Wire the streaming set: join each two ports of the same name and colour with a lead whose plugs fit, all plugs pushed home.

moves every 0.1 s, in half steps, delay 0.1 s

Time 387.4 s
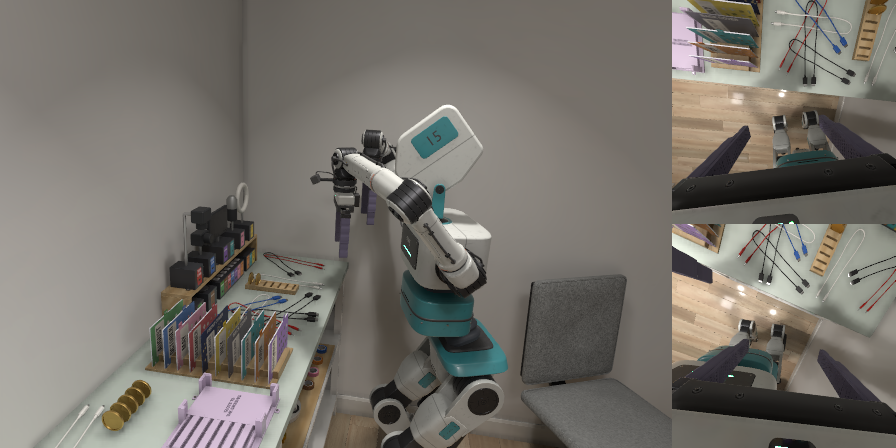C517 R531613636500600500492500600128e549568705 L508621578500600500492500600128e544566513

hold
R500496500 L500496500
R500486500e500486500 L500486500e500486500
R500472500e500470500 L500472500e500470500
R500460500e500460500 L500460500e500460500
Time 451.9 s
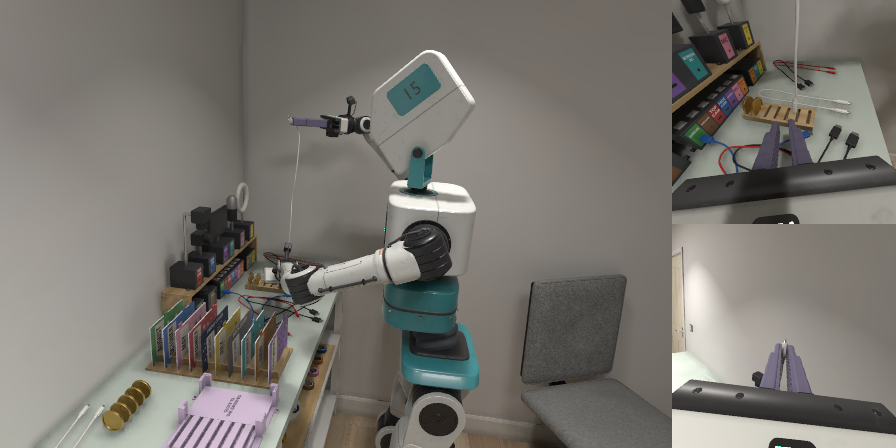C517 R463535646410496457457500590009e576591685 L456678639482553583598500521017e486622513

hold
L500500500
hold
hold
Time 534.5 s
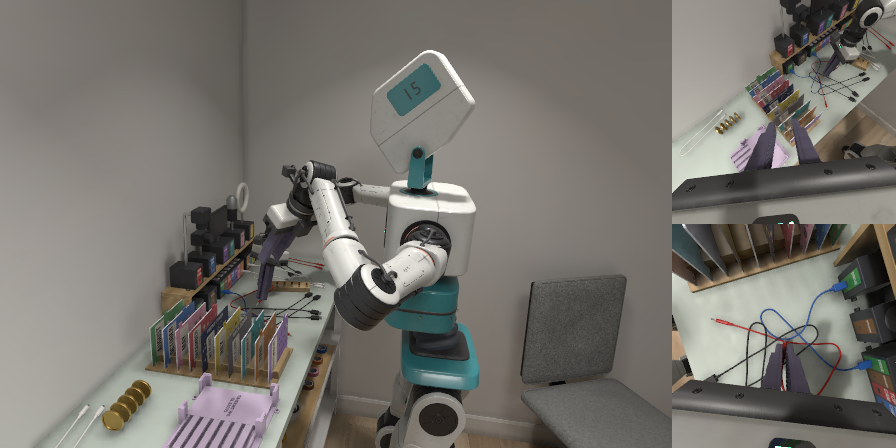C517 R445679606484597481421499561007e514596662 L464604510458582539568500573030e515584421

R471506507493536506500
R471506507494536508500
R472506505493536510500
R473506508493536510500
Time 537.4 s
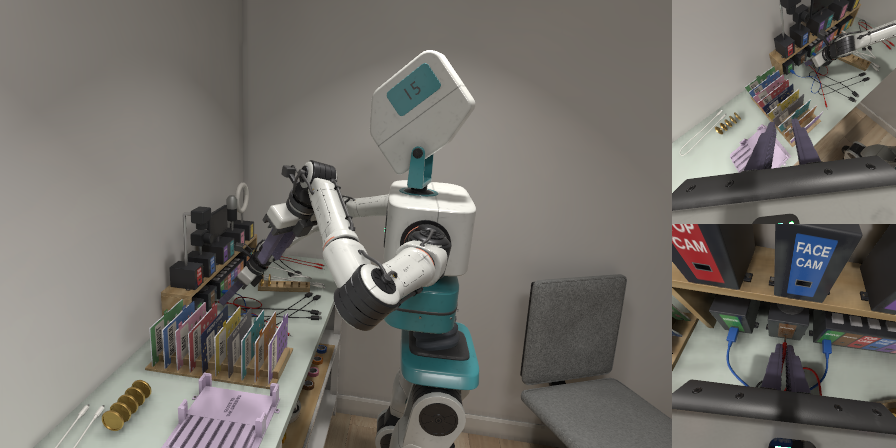C517 R411688614438578510517500599007e508610651 L464604510458582539568500573030e515584421

R491500501
R491500501
R493500501
R493500501500498500500
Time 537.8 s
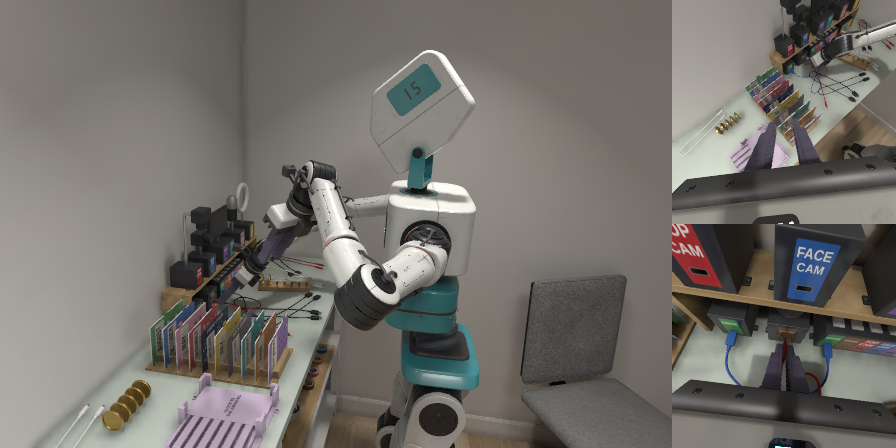C517 R409688615438578511517500599007e507610650 L464604510458582539568500573030e515584421

R491500501
R490500502
R488500502
R488500502
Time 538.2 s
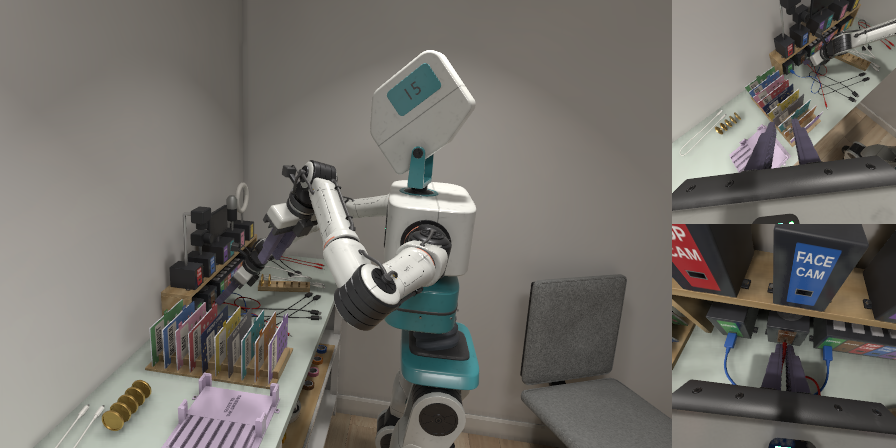C517 R407688615438578510516500599007e507610649 L464604510458582539568500573030e515584421

R488500502e494494493
R486500503
R484500502
hold
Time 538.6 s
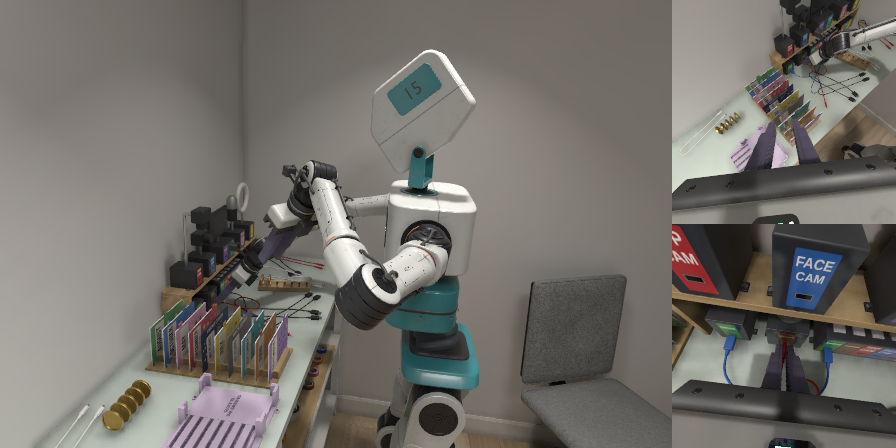C517 R406688615439578510516500599007e506609648 L464604510458582539568500573030e515584421

hold
R498500499500500500500
hold
R498500499499500502500
hold
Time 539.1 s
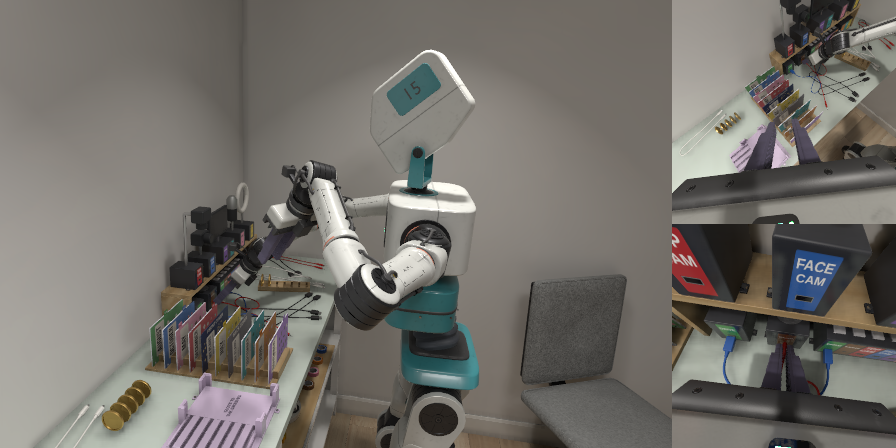C517 R406688615439578510516500599007e506609648 L464604510458582539568500573030e515584421

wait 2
R500500500
R501500498
R503502499499500502500
R505502498
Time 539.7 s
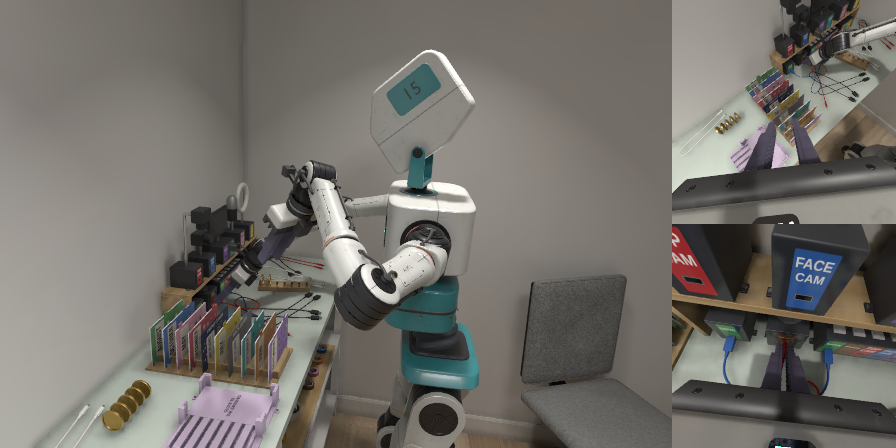C517 R406688615438578510517500599007e506610648 L463604510458582539568500573030e515584421

hold
hold
R503500499500498500510
R503498499500498500507
R507492499
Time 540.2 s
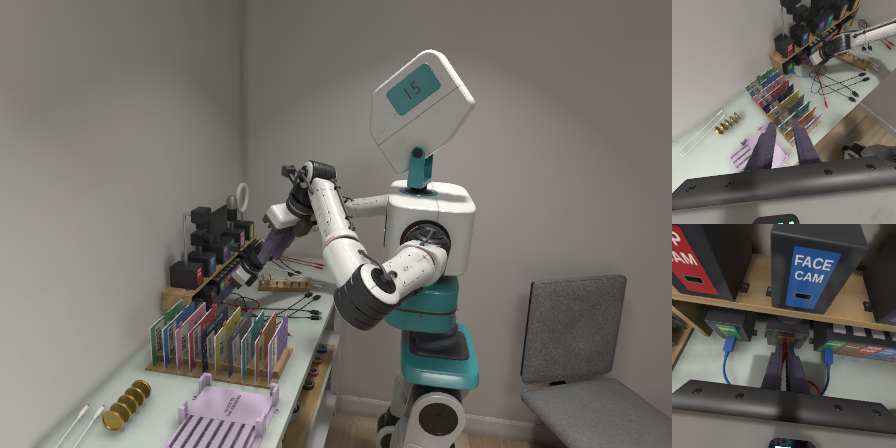C517 R406688615437577510516501599007e506610649 L463604510458582539568500573030e515584421

R517480496
R534464493501496498500
R540454493502492496500
R540460489499482491500
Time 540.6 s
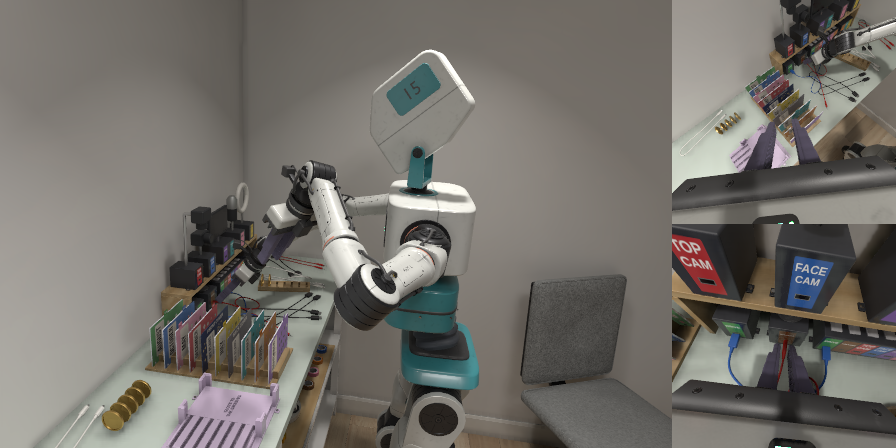C517 R410684614437577509514500599014e508608652 L464604510458582539568500573030e515584421

R537470485499474487500
R532476486500470485500
R530482487501466483500
R529486484501466483500e504472511
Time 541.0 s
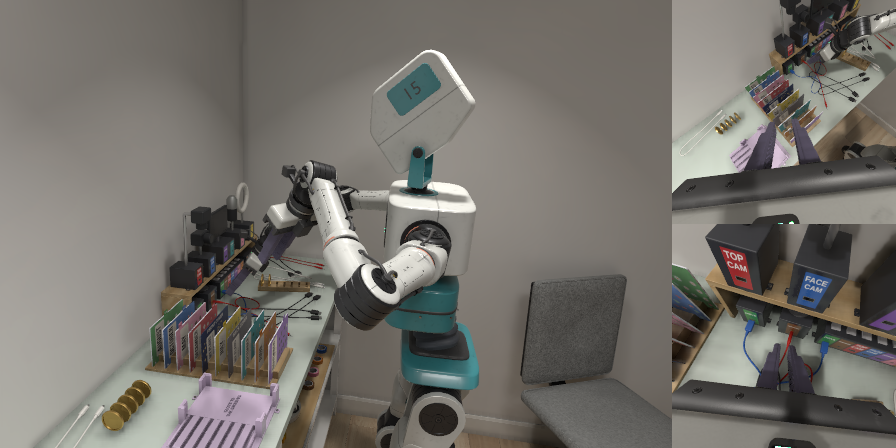C517 R419676611444583497494500600014e513600660 L464604510458582539568500573030e515584421

R529486484502466486500e503476508
R530486485504466486500e502482505
R530486485504466486500
R531486483506464487500
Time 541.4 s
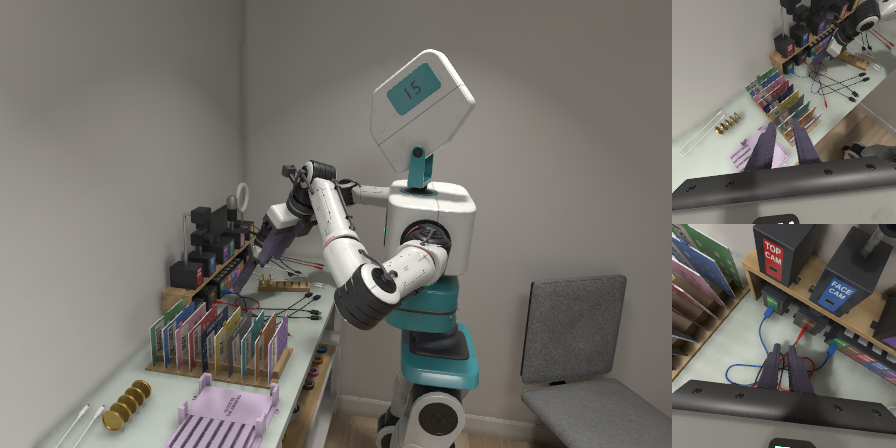C517 R424673608455588487471500596014e513596661 L464604510458582539568500573030e515584421

R531488483506464487500
R531488483505464489500
R531490483506464492500
R532492481508464492500
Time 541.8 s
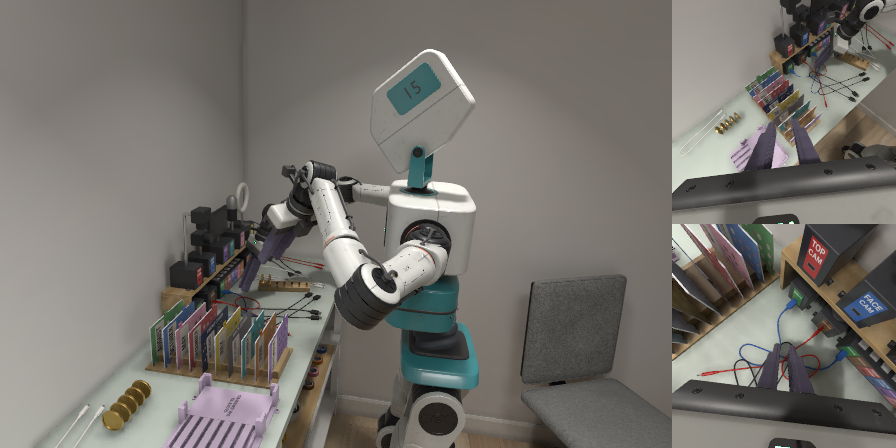C517 R432670604469593479444500583014e513594661 L464604510458582539568500573030e515584421

R530490480505464493503
R530492480504464495500
R532494481504464495500e495492496
R533494479504464495500e495488496
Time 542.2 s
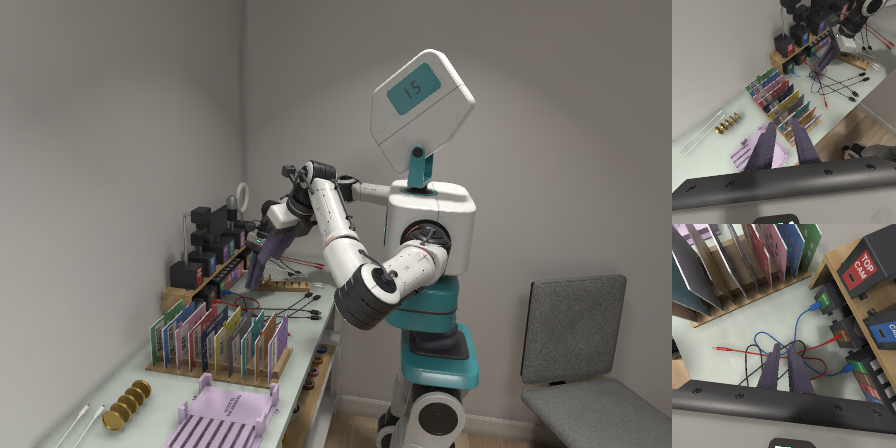C517 R438668600478595476425499567015e513594661 L464604510458582539568500573030e515584421

R534496477503464497500
R532498477503462499500
R531498478500462500500
R532500477497464501500
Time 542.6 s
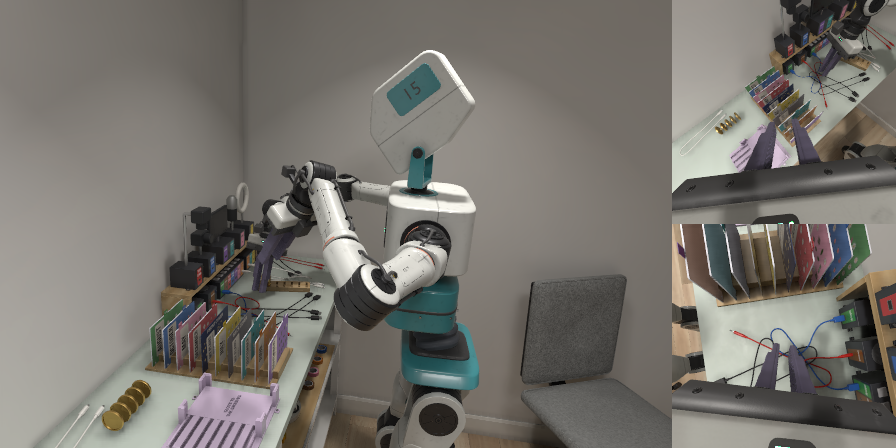C517 R445667595487596474410499543017e512592660 L464604510458582539568500573030e515584421

R530502476497464501500
R529504478496464500500
R530506476494464499500
R529508478494464499500
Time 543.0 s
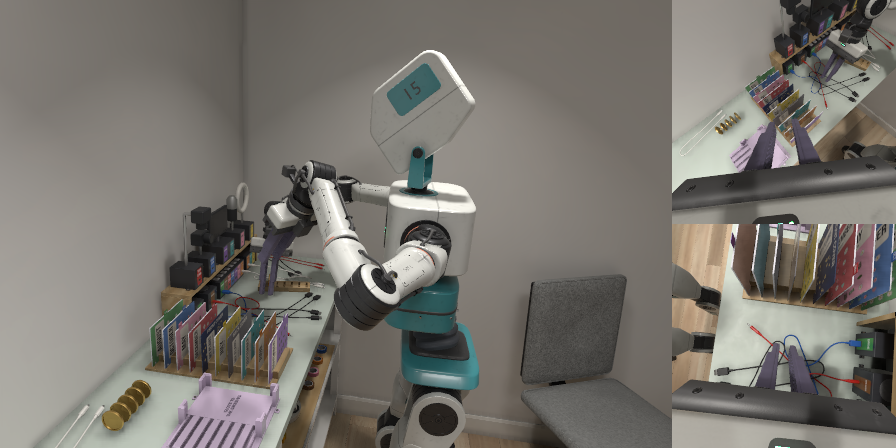C517 R452668590494595469401499516017e512594660 L464604510458582539568500573030e515584421

R529510478492464499500
R529514478492464499500e496510494
R527514479489464500500
R526516481488464497500
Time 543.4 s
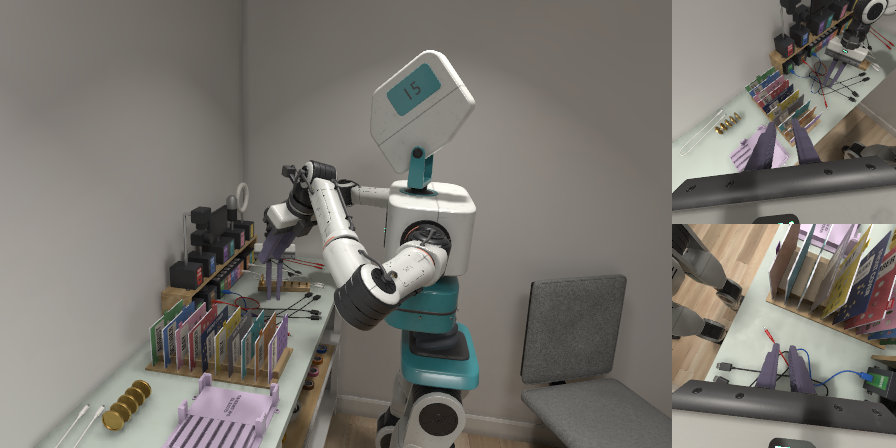C517 R459670585504593463401500488017e512597659 L464604510458582539568500573030e515584421

R525520482489466495500
R522522483488466497500
R522524485488466497500
R521526487490466493500
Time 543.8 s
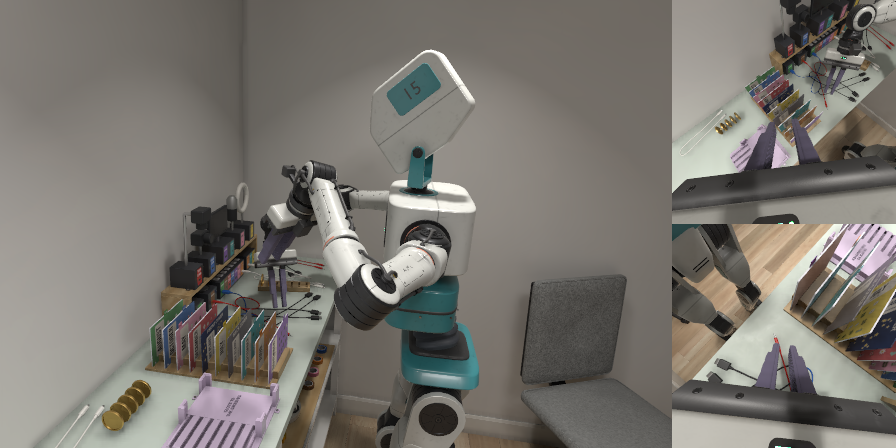C517 R465675581519589458409500459017e510604655 L464604510458582539568500573030e515584421

R518528488490466493500
R515536489490468493500
R514544493490472493500
R509542495493482495500e488520471
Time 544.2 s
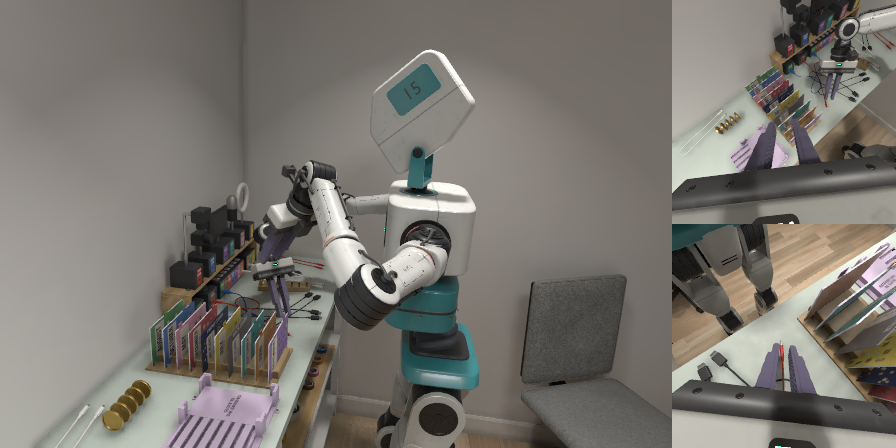C517 R468681579532584457420500440017e507609650 L464604510458582539568500573030e515584421

R503534497498490499500
R502518501500496500500
R502506501
hold
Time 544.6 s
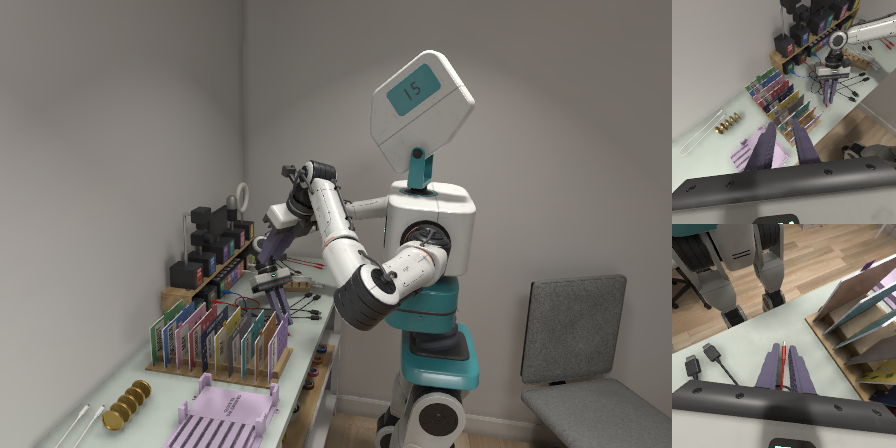C517 R470688578539582458426500432017e505612645 L464604510458582539568500573030e515584421

hold
R498502499500498500500
R498506499500494500500
R499508497500490500500
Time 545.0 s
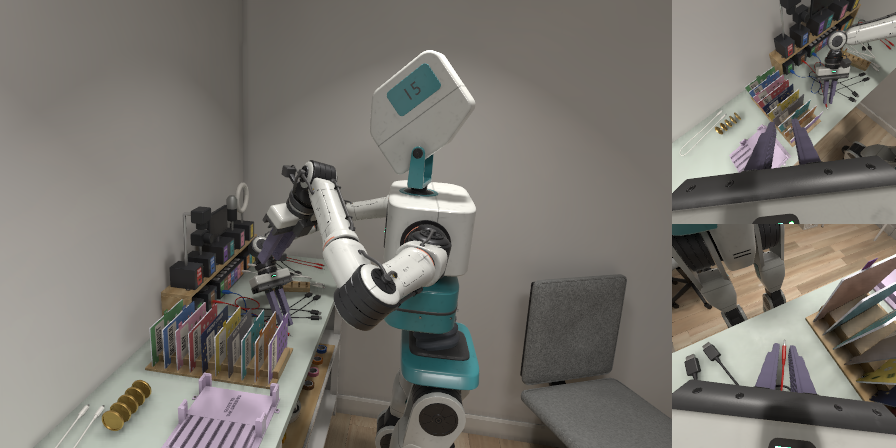C517 R469688578539582458427500431017e505612644 L464604510458582539568500573030e515584421

R500510496500488500500
R499510497500492500500
R498508499
R499506502
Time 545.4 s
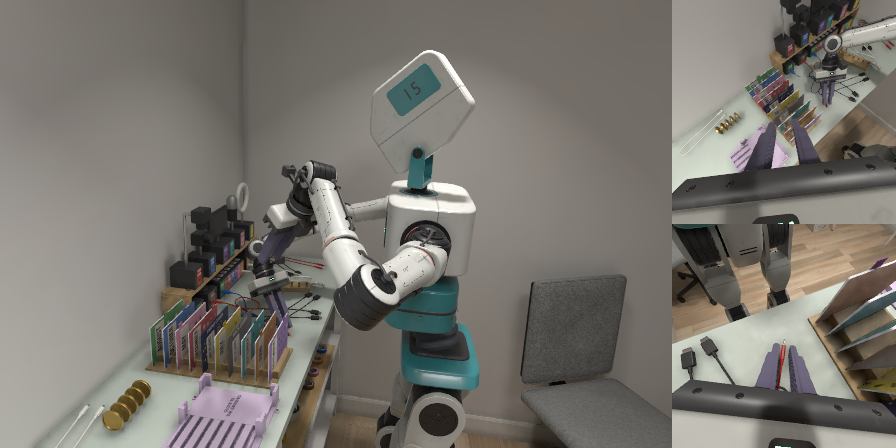C517 R469690577542582461432500427017e503614640 L464604510458582539568500573030e515584421

R500506500
R500508500
R500508500
R500506500
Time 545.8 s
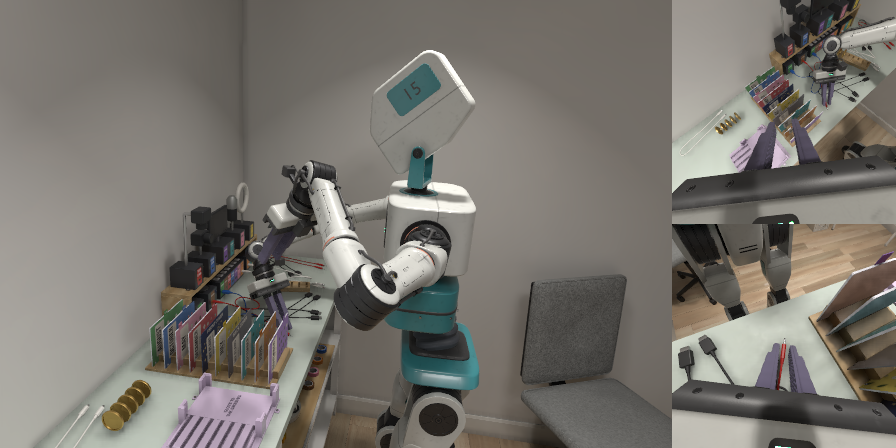C517 R469692577542582461432500427017e503614640 L464604510458582539568500573030e515584421

R500506500
R500508500
R500508500
R500510500
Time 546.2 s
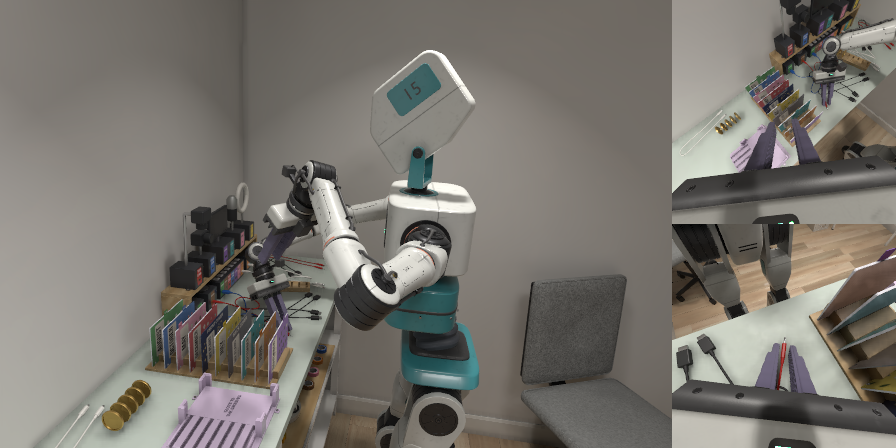C517 R469693577542582461432500427017e503615639 L464604510458582539568500573030e515584421

R500500500
hold
hold
hold
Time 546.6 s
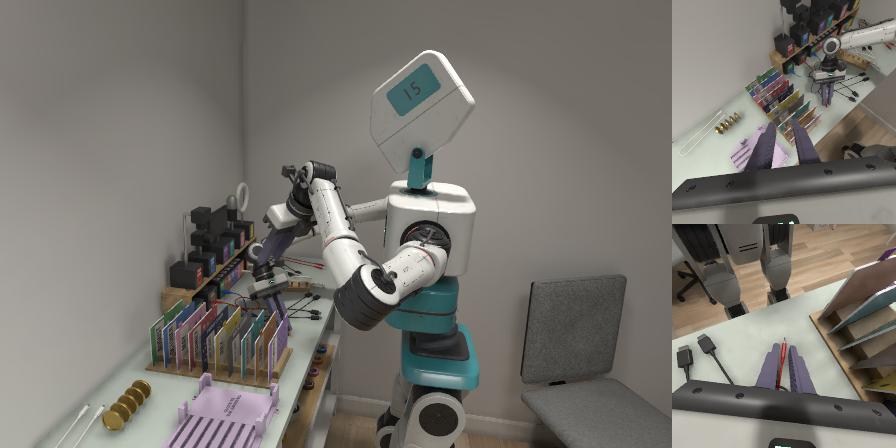C517 R469693577542582461432500427017e503615639 L464604510458582539568500573030e515584421

hold
hold
R500500500500500500483
hold
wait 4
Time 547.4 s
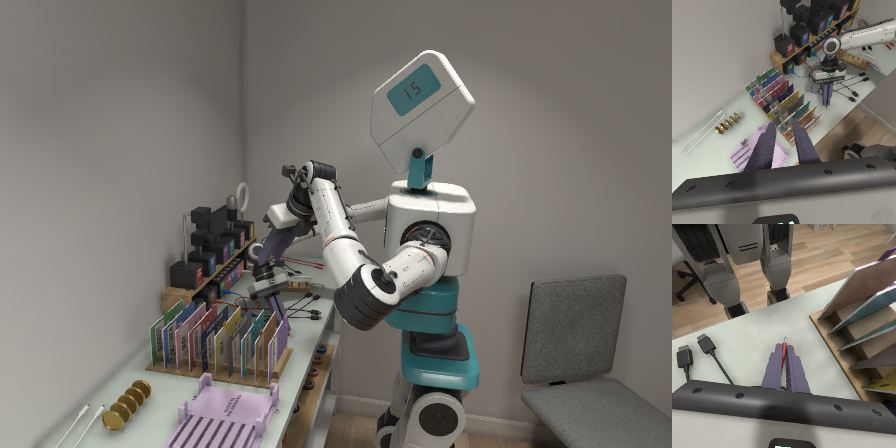C517 R469693577542582461432500427007e503615639 L464604510458582539568500573030e515584421

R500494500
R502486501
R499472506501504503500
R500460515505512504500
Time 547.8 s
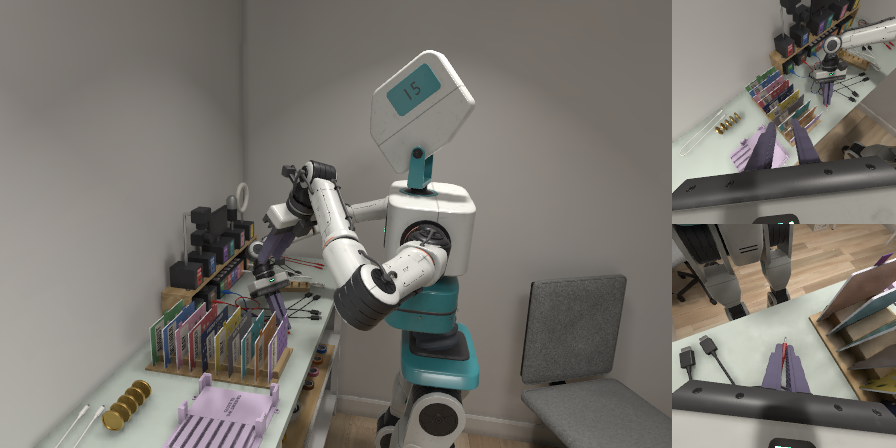C517 R469691578542582461432500427007e503614640 L464604510458582539568500573030e515584421

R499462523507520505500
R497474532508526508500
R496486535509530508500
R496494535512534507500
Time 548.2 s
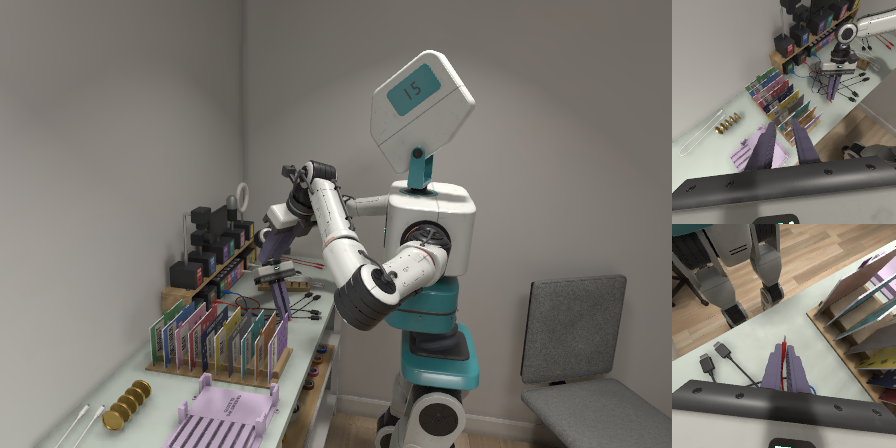C517 R469684583530586460420499439009e508609651 L464604510458582539568500573030e515584421

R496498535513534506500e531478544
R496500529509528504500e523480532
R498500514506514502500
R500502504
